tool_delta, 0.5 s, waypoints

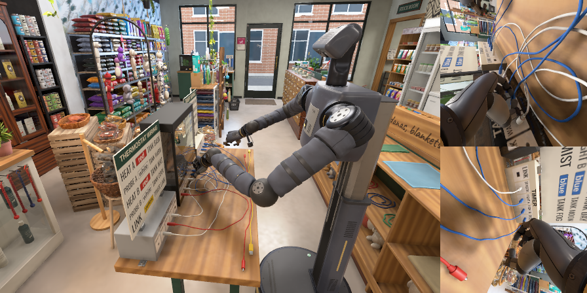R 72 583 1303, -5 79 62, -100 -1 -6, 10, tips 17 29 107, 18 65 107, 6 43 74, -10 40 66, -22 39 60. L -134 599 967, -67 74 2, -12 -8 -99, 0, tips 18 -35 107, 18 -57 108, 6 -44 65, -9 -41 58, -21 -40 53. Base. Camera 1526, 0 41 91, 100 0 0

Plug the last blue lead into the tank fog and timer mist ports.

R500501500500500500499t500500500i500500500m500500499r500500499l500500500 L496503504499500499499t503478486i505520486m500499498r499499499l500498498 B500500500
